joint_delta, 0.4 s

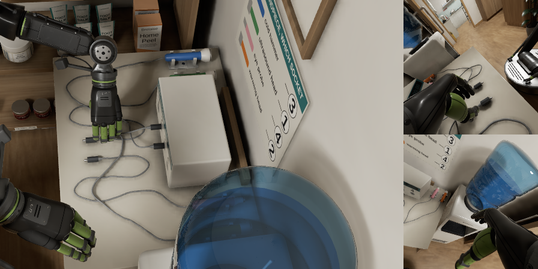R joints 109 18 -75 108 -103 103 -93, 426 3 377, 0 0 -100, 100 0 0, 96, tips 15 -12 123, 21 106 124, 4 106 125, -13 107 122, -28 104 102. L joints 44 72 -56 77 120 -73 -84, 413 417 56, -5 -5 -100, -24 97 -3, 26, tips 15 -26 124, 21 -67 125, 4 -67 125, -13 -68 122, -28 -70 109. Torso joints 435. Base. Camera 598 -342 1309, 6 53 -84, 99 8 12

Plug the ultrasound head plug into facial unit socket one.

L476500498500506521484501t500501500m500500500r500500500l500500500
